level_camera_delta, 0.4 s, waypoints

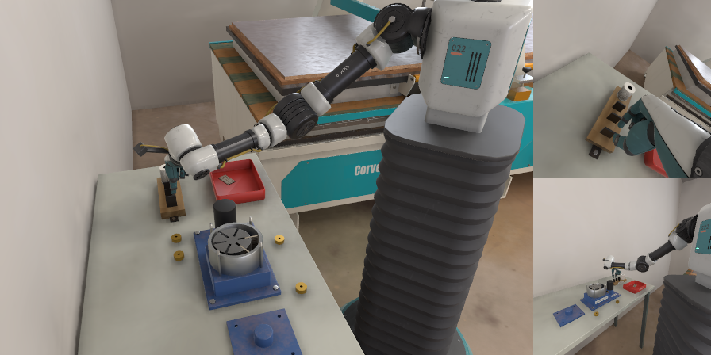R -273 663 1010, -11 99 -3, -27 0 96, 4, tips 15 33 124, 16 60 125, 6 44 74, -10 40 66, -21 39 60. Base. Camera 754, 0 53 85, 100 1 0

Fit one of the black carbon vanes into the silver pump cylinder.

R499527505500500500499t500500500i500500500m500500500r500500500l500500500 B500500500
